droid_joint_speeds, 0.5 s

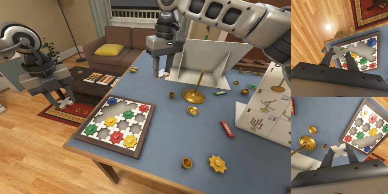R joints 102 33 -84 89 100 -103 43, 471 -141 235, 1 0 -100, -26 96 0, 40. L joints 93 48 -84 100 -87 98 84, 455 220 162, 0 0 -100, 53 -85 0, 40. Torso joints 364. Base. Camera 122 -15 443, 73 -13 -67, -18 -98 0

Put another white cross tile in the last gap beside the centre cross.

[0.00, 0.00, 0.00, 0.00, 0.00, 0.00, 0.00, 0.72, -0.17, -0.55, -0.18, -0.30, -0.18, -0.26, -0.09, 0.72, 0.000, 0.000, 0.000, 0.000]
